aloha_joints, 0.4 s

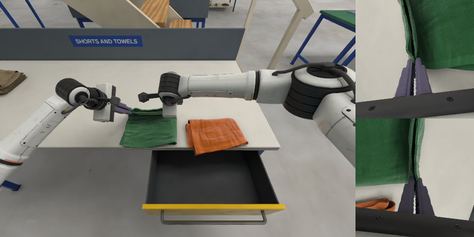R joints 86 6 -102 78 -123 65 -8, 602 38 897, 53 7 -85, 85 0 53, 5. L joints 37 41 -35 100 -132 73 -60, 590 220 893, 52 -24 -82, -85 1 -53, 5. Torso joints 390. Base. Head 0 49. Camera 148 0 1355, 65 0 -76, 0 -100 0
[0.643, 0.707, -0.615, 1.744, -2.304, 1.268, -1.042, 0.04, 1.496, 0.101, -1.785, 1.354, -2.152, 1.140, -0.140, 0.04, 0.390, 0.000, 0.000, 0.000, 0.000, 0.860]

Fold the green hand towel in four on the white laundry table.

[0.428, 0.835, -0.562, 1.953, -2.355, 1.114, -0.970, 0.00, 1.478, 0.123, -1.849, 1.569, -2.333, 1.225, 0.097, 0.00, 0.390, 0.000, 0.000, 0.000, -0.001, 0.861]
